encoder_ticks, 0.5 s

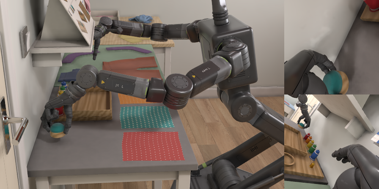R joints 80 54 -55 72 132 -57 -63, 641 -259 909, 27 50 -82, 39 72 57, 96, tips 15 -12 123, 21 106 124, 4 106 125, -13 107 122, -28 104 102. L joints 88 39 -57 53 60 -62 -19, 744 388 831, 12 28 -95, -92 39 0, 44, tips 15 -14 125, 23 -74 126, 7 -74 126, -10 -41 57, -22 -41 52. Torso joints 156. Base. Camera 580 1683 1478, -9 -92 -38, -99 10 0
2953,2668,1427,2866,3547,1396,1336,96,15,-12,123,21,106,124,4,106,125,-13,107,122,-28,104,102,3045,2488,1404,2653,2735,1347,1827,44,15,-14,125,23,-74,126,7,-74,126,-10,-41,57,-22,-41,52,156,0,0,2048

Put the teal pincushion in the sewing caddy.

2954,2667,1427,2865,3547,1396,1336,96,15,-12,123,21,106,124,4,106,125,-13,107,122,-28,104,102,3004,2599,1414,2996,2728,1241,1986,30,16,-33,122,22,-65,124,6,-64,123,-10,-43,56,-21,-41,52,156,0,0,2048
